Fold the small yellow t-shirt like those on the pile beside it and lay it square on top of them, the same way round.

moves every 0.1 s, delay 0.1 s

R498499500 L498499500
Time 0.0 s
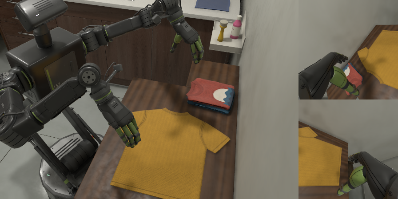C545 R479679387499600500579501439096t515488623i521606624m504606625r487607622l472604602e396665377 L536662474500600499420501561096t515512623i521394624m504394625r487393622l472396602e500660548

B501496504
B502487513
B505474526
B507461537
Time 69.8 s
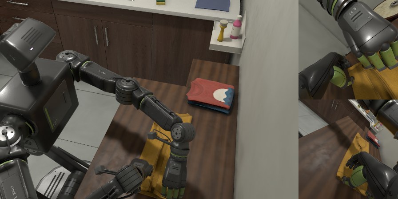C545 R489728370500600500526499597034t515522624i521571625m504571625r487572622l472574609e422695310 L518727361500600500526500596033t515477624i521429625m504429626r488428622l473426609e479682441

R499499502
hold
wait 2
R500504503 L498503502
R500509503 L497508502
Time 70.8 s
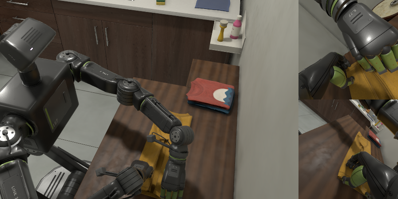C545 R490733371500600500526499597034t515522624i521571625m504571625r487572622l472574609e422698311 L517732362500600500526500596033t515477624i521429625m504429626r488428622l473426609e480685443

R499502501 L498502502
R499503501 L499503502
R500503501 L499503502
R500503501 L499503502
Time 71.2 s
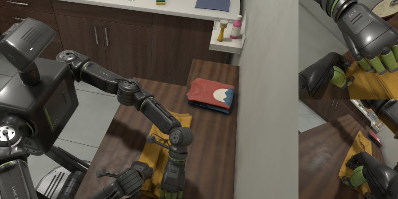C545 R489734371501600501526499597034t515522624i521571625m504571625r487572622l472574609e422698311 L517733362500600500526500596033t515477624i521429625m504429625r488428622l473426609e480686443

L499504502
Rt500501500i501501501 Lm500499500
Ri501502501
Lt500501500
hold
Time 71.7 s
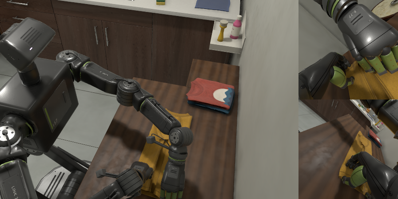C545 R490734371501600501526499597033t515523624i521570625m504571625r487572622l472574609e422698311 L517733361500600499526500596034t515478624i521429625m504429625r488428622l473426609e480686443

hold
R499502502t500505500i500496500m500496500r500495500l500495500 L499503503t500496500i500504500m500503500r500506500l500505500
R500502503i500495500 L500503505m500504500
R500502504t500505500i500495500m500495500r500495500l500495500 L500503506t500496500i500504500r500506500l500505500
R500502503t500504500i500495500m500495500r500495500l500495500 L500503506t500496500i500505500m500504501r500506500l500505500
R500502503t500504500i500495500m500496500r500495500l500495500 L500503505t500496500r500506500l500505500
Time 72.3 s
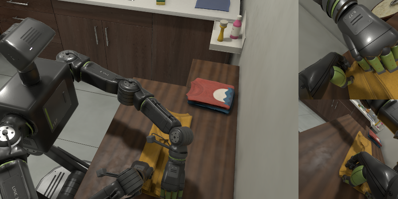C545 R490734372501600501526499597024t515527624i521566625m504566625r487567622l472569609e423699311 L517733362500600499526501596026t515474624i521432625m504433625r488434622l472431609e481686445

R500502503t500504500i500495500m500496500r500495500l500495500 L500503505i500505500m500504500r500506500l500505500
R500502503t500504500i500495500m500496500r500495500l500494500 L501503505t501496500i500505500m500505500r500506499l500506500
R500502503t500505500i500494500m500496500r500495500l500495500 L501503505t501496500i500505500m500505500r500506499l500506500
R500503503t500505500i500494500m500496500r500495500l501494500 L500503505t500496500i500505500m500504500r500506500l500506500
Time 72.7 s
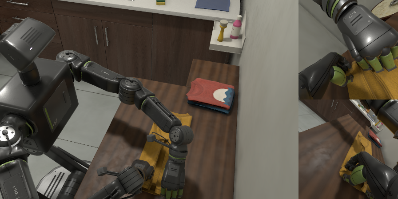C545 R490734373501600501526499597015t515531625i521561626m504561625r487560622l472562609e424699312 L517733363500600499526501596017t515470624i521437625m504438625r488442622l472438609e481686446

R500503503t500505500i500494500m500496500r500495500l501494500 L500503506t500496500i500505500m500505500l500506500
R500503503t500506500i500493500m500496501r500495500l500494500 L501503506t500496500i500505500m500505500r500505500l500506500
R500503503t500506499i500493499m500496500r500494500l500495500 L501504505t500495500i500506500r500505500l500506500
Rt500507499i500492498m500495500r500494500l500494500 Lt500495500i500507499m500505500r500505500l501506500
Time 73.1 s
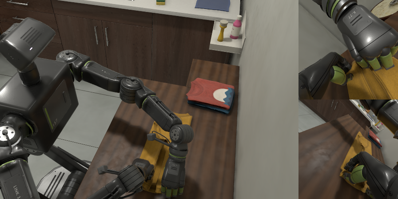C545 R491734375501600501526499597006t515535625i521554626m504557626r487554622l472555609e425699312 L517733365500600499526501596009t515466624i521441626m504443625r488448622l472446610e482687447

Rt500504499i500497499m500494500r500494500 Lt500494500i500502499m500505500r500504500
Lt501493500m500505500
Rm500494499 Lt501497499m500506499
Rt501511497i499495498m500498498 L500504503m500504500
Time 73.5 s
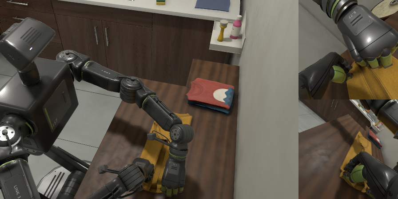C545 R491734375501600501526499597004t514534626i522552626m504552626r487548622l472550609e425699312 L517733365500600499526501596005t515464626i521442626m504446626r488453622l473451610e482687447

Rt502522493i499490496m500495497 Lt501485495i499507498m500504498r500499500l500499500
R499503500t504532487i498485493m501493495 Lt503474490i499513495m501506496
Rt504533486i498483493m501491496 Lt504466486i499516494m501508495
hold
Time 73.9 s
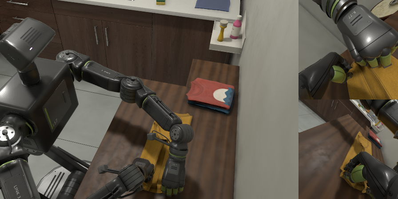C545 R491734375501600501526499597002t514536625i520552626m504553625r487548622l472549609e425699312 L517733365500600500526500596001t515462625i521445625m504447626r488452622l473450610e483687448

hold
Rt505533485
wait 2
R499492501 L500492502
R499481502 L500480503
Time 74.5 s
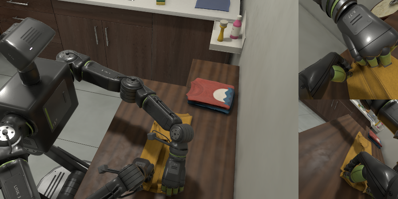C545 R491734375501600501526499597002t514536625i521552626m504553626r487548622l472549609e425698312 L518733365500600500526500596000t515460625i521444626m504446626r488452622l473450610e483686448

R500475504 L500474504i499516493
R500474506 L500474506
R500475508 L500476508
R501476509e509487504 L501477510
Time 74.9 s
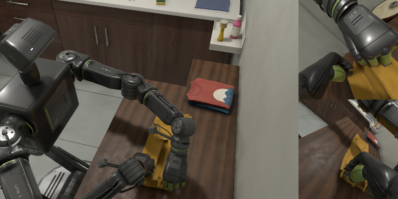C545 R491724376501600501526499597001t514537625i521552626m504553626r487548622l472549609e428694313 L518723367500600500526500596000t515459624i521444626m504446626r488452622l473450610e484681450

R502478510 L502477511
R503479511 L502478512
R503479513 L503479514e503486508
R503479515499500500500 L503480515e502486511
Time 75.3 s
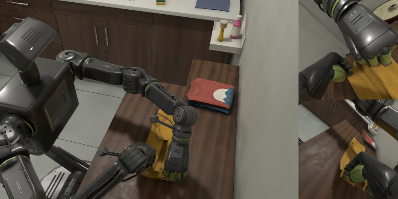C545 R492715380500600501526499597001t514537625i521552626m504553626r487548622l472549609e432689316 L520713371500600500526500596000t515459624i521444626m504446626r488452622l473450610e485676454

R503481516 L503480516e503489510
R504482517 L503481517e502491512
R504482518 L504482519
R504483519 L505484520
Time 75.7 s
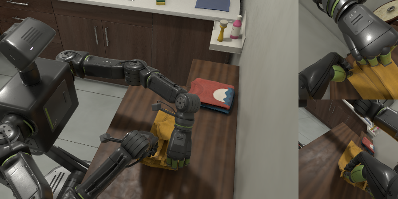C545 R494707387500600500526500597001t514537625i521552626m504553626r487548622l472549609e438685320 L521705378500600500526500596000t515459624i521444626m504446626r488452622l473450610e487671460

R505485520 L505485520
R505487520 L504486520
R503491513 L502491513
hold
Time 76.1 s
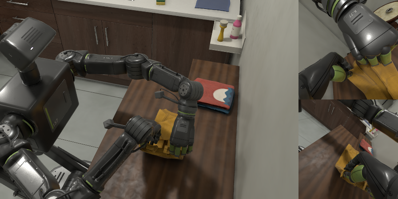C545 R497701395500600500526500597001t514537625i521552626m504553626r487548622l472549609e443682325 L524699386500600500526500596000t515459624i521444626m504446626r488452622l473450610e488669465

hold
hold
L499499501
hold
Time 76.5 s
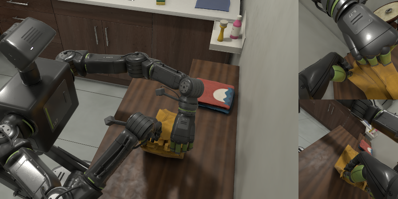C545 R497701395500600500526500597001t514537625i521552626m504553626r487548622l472549609e443682325 L524699386500600500526500596000t515459624i521444626m504446626r488452622l473450610e488669465

L499498503
hold
hold
hold
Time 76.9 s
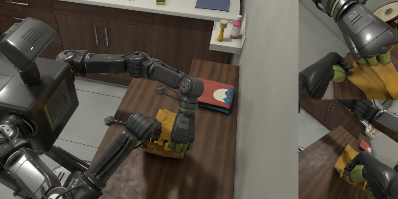C545 R497701395500600500526500597001t514537625i521552626m504553626r487548622l472549609e443682325 L524699387500600500526500596000t515459624i521444626m504446626r488452622l473450610e488669466

hold
R499498503 L499498503
R502494511 L502494511
R505490519 L504490520
R506490524 L505489524
R505491525 L506491526
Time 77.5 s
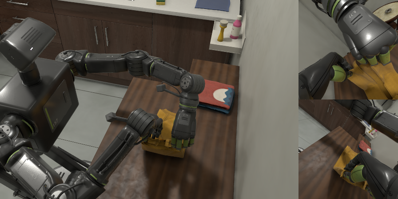C545 R498698400500600500526500597001t514537625i521552626m504553626r487548622l472549609e447679330 L525696392500600500526500596000t515459624i521444626m504446626r488452622l473450610e489668471

R506492524e511490516 L506492525
R506493524 L506493524
R506494524 L506495524
R506497524 L506497525
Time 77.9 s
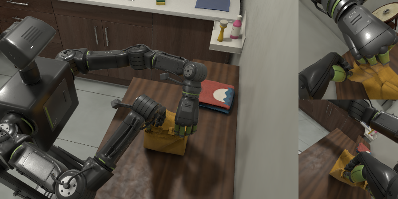C545 R501695411500600500526500597001t514537625i521552626m504553626r487548622l472549609e452676338 L529693403500600500526500596000t515459624i521444626m504446626r488452622l473450610e490667479

R506497525 L506498526
R506498525 L506499525e499499515
R506500525 L505500525
R506502524 L505501525
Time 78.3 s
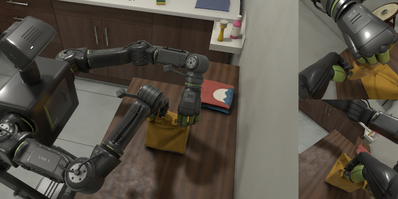C545 R505695422500600500526500597001t514537625i521552626m504553626r487548622l472549609e456675347 L532693414500600500526500596000t515459624i521444626m504446626r488452622l473450610e490668486

R506502523 L506502524
R505504523e506497518 L506504523
R505506522 L505506522
R505507521 L505507522
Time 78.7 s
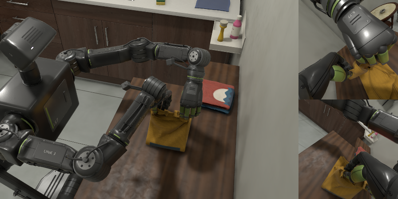C545 R508697433500600500526500597001t514537625i521552626m504553626r487548622l472549609e460674356 L535695424500600500526500596000t515459624i521444626m504446626r488452622l473450610e490670493

R505508520 L505508521
R505509519 L504509520
R504511518 L504511519
R503512518e502500514 L504511518
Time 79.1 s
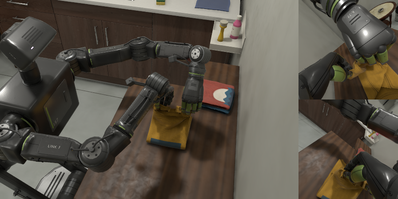C545 R511701442500600500526500597001t514537625i521552626m504553626r487548622l472549609e462675363 L538699434500600500526500596000t515459624i521444626m504446626r488452622l473450610e490673499

R503512517e502495514 L504512517e499506508
R504512515e501495513 L503513515e499505508
R503514514e501496513 L502514514e499506509
R502515513e501498512 L502515513
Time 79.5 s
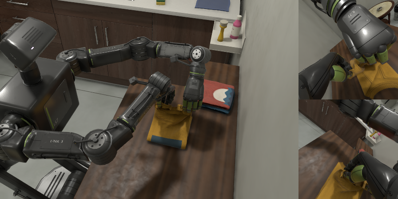C545 R513707449500600500526500597001t514537625i521552626m504553626r487548622l472549609e462673369 L540705441500600500526500596000t515459624i521444626m504446626r488452622l473450610e489675503

R502516511e501500511 L503516512
R502516510e502503512 L502516510
R502517508e501508509 L501517509
R501516507 L501517508
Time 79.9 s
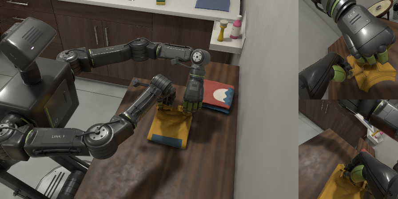C545 R514715455500600500526500597001t514537625i521552626m504553626r487548622l472549609e463674373 L542713447500600500526500596000t515459624i521444626m504446626r488452622l473450610e488679506

R500510504 L500510504
hold
hold
hold
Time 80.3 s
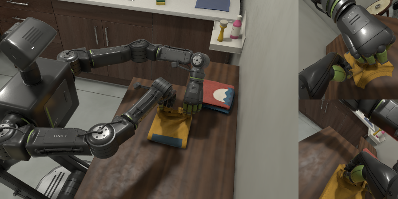C545 R515719456500600500526500597001t514537625i521552626m504553626r487548622l472549609e463676374 L542717449500600500526500596000t515459624i521444626m504446626r488452622l473450610e488681507

hold
hold
R498498499 L498498498
R498498498 L498498497
hold
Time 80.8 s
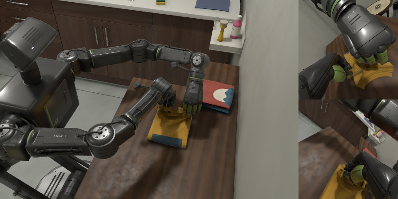C545 R515719456500600500526500597001t514537625i521552626m504553626r487548622l472549609e463676374 L542717448500600500526500596000t515459624i521444626m504446626r488452622l473450610e488681507

hold
hold
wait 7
R498504499 L498504499
R498509499 L498509499
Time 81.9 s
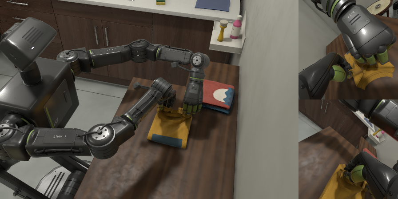C545 R515719456500600500526500597001t514537625i521552626m504553626r487548622l472549609e463676374 L542717448500600500526500596000t515459624i521444626m504446626r488452622l473450610e488681507

R499511499 L499511500
R499511499 L499510500
R499509499 L498508499
R499506499 L498506499
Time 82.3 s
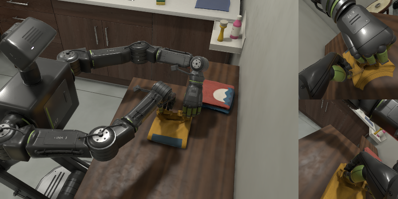C545 R515724456500600500526500597001t514537625i521552626m504553626r487548622l472549609e463679374 L542722448500600500526500596000t515459624i521444626m504446626r488452622l473450610e488684507

R498505499 L499504499
R498505499 L499504499
R499505499 L498505499
R499504499 L498505499
